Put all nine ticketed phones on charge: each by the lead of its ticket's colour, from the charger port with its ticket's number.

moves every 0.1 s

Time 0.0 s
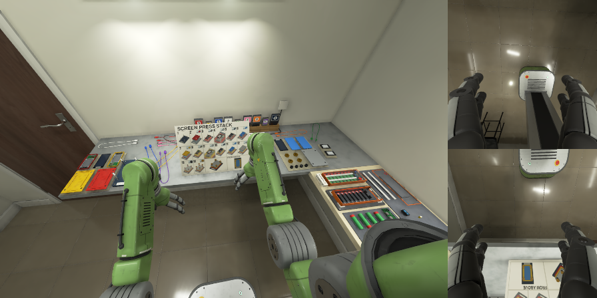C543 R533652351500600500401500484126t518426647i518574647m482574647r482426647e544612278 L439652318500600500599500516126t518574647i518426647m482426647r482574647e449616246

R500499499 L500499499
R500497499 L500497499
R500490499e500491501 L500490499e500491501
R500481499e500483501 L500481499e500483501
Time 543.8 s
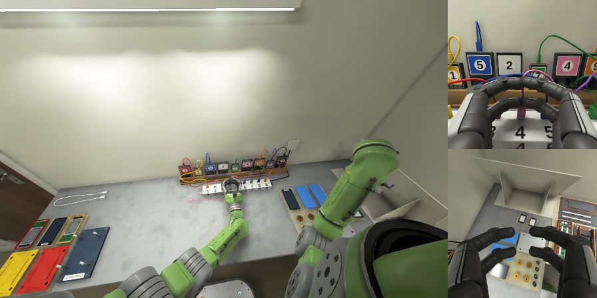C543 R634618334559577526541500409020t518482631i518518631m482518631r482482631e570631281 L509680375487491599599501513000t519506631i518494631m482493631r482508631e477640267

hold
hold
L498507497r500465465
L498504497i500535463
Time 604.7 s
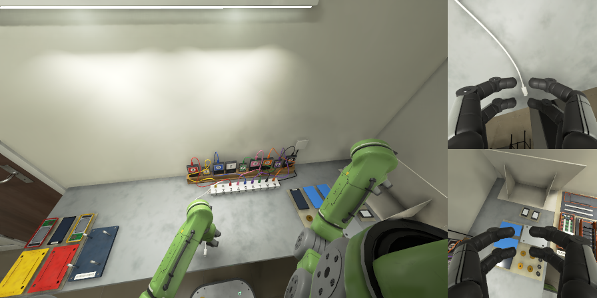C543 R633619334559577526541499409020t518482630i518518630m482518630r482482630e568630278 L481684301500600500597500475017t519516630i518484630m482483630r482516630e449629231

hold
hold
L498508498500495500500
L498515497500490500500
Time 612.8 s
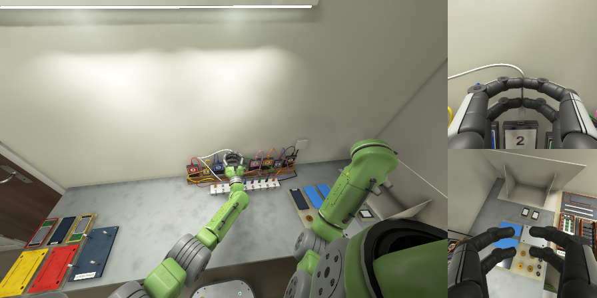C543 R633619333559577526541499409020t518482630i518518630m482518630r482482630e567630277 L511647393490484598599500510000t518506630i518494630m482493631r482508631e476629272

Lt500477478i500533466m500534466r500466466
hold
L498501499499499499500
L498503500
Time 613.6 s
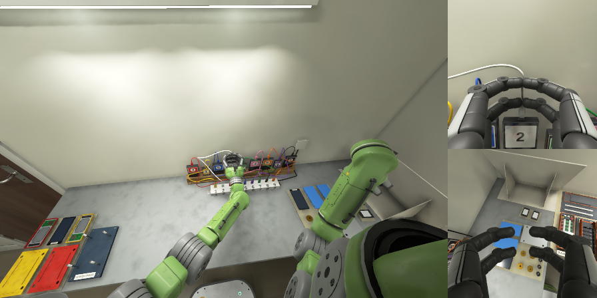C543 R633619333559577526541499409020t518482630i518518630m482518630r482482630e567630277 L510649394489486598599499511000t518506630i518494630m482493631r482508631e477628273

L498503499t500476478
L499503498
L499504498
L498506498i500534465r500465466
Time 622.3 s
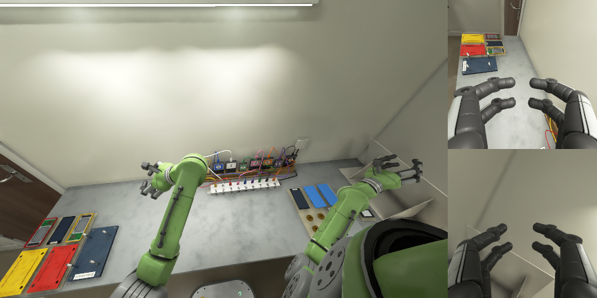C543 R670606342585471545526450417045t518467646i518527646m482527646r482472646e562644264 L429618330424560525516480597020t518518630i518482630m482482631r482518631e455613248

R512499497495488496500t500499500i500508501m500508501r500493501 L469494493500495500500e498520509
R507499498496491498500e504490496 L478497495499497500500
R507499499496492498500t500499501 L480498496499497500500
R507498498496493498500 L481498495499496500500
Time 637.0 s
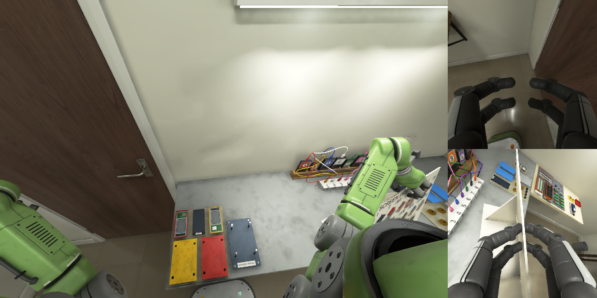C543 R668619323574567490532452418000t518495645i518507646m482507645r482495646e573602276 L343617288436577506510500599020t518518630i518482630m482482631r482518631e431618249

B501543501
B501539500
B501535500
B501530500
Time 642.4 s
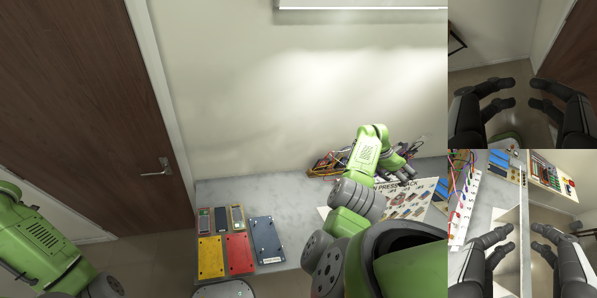C543 R679626342569567473513452413028t518478647i518522647m482522646r482479646e588592299 L342618288436577506510500599020t518518630i518482630m482482631r482518631e431617248

R497448488t500492500i500508500m500508500r500491501
R494452476t500487500i500513500m500513500r500486500
R493464464t500484500i500517500m500517500r500483500
R493475460t500486500i500514500m500514500r500486500
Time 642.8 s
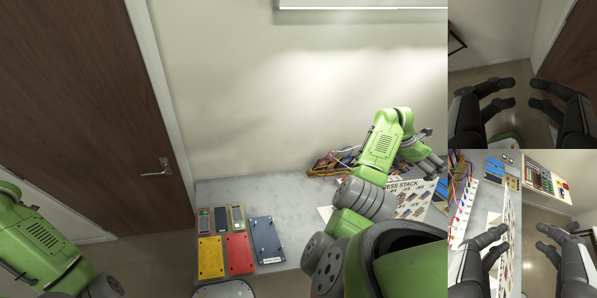C543 R677607334569567474513453413053t518465647i518534647m482534647r482466647e586588295 L342618288436577506510500599020t518518630i518482630m482482631r482518631e431617248

R495488472r500491500
hold
R499500498
hold
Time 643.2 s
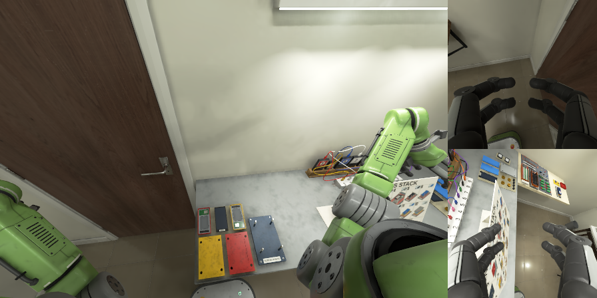C543 R676604328569567473513453413069t518457647i518542647m482543647r482458647e585589291 L342618288436577506510500599020t518518630i518482630m482482631r482518631e431618249

R500500499
hold
hold
R500499497
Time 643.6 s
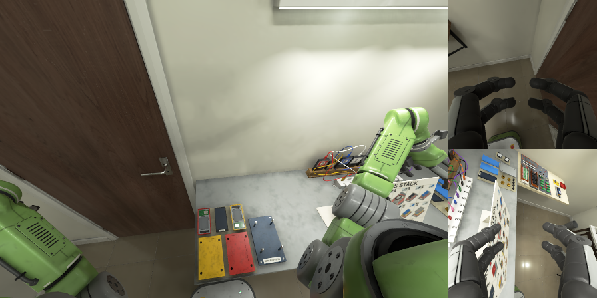C543 R676604328569567473513452413070t518457647i518542647m482543647r482457647e585589291 L342618288436577506510500599020t518518630i518482630m482482631r482518631e431617248

R500500497
hold
hold
hold
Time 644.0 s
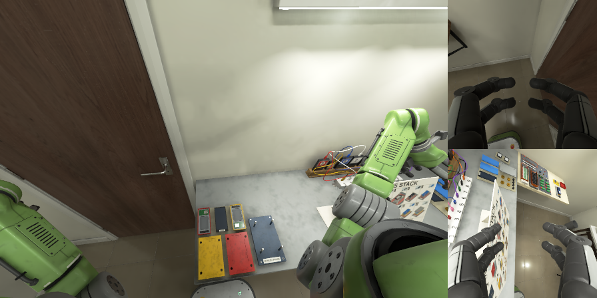C543 R676604327569567473513452413070t518457647i518542647m482543647r482457647e585589291 L342618288436577506510500599020t518518630i518482630m482482631r482518631e431617248

hold
hold
hold
hold
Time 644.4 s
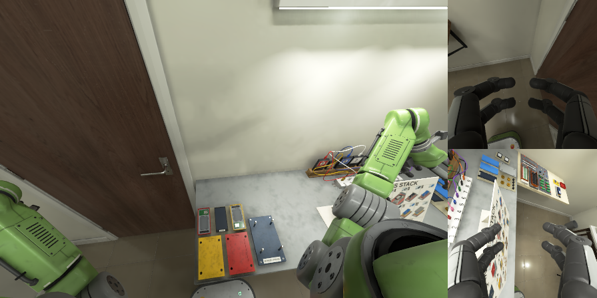C543 R676604327569567473513452413070t518457647i518542647m482543647r482457647e585589291 L342618288436577506510500599020t518518630i518482630m482482631r482518631e431618248

hold
hold
hold
hold
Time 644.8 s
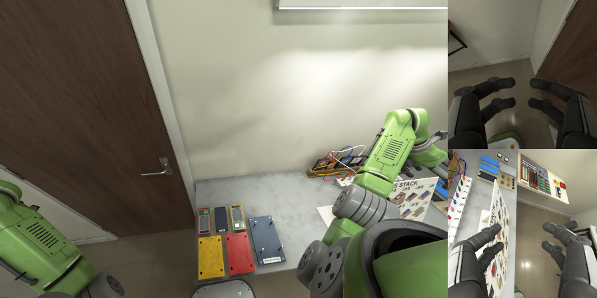C543 R676604327569567473513452413070t518457647i518542647m482543647r482457647e585589291 L342618288436577506510500599020t518518630i518482630m482482631r482518631e431618248

done
